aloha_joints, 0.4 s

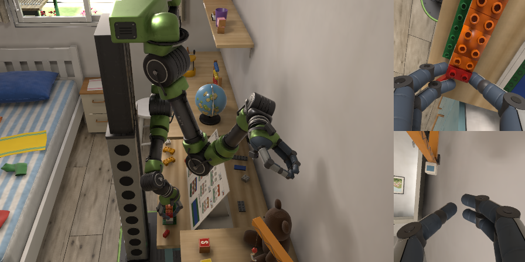R joints 35 17 137 -69 -86 -86, 384 -637 678, 41 -86 -30, 85 48 -20, 6, tips 0 -12 146, 12 11 147, -12 11 147. L joints -99 25 43 -36 -85 -57, 72 -259 71, -1 -3 -100, 97 24 -2, 20, tips 0 20 146, 12 -22 147, -12 -12 144. Torso joints 785. Base. Camera 73 -1266 1305, 9 79 -61, 100 -9 2
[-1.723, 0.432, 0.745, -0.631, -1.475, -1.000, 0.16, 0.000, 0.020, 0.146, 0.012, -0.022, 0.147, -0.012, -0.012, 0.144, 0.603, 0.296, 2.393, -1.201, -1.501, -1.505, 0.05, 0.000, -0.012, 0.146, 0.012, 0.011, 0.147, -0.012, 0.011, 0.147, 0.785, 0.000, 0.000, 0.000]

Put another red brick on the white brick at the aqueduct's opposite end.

[-1.723, 0.443, 0.711, -0.632, -1.457, -0.988, 0.04, 0.000, 0.011, 0.143, 0.012, -0.008, 0.143, -0.012, -0.011, 0.144, 0.602, 0.296, 2.394, -1.201, -1.501, -1.505, 0.05, 0.000, -0.012, 0.146, 0.012, 0.011, 0.147, -0.012, 0.011, 0.147, 0.785, 0.000, 0.000, 0.000]
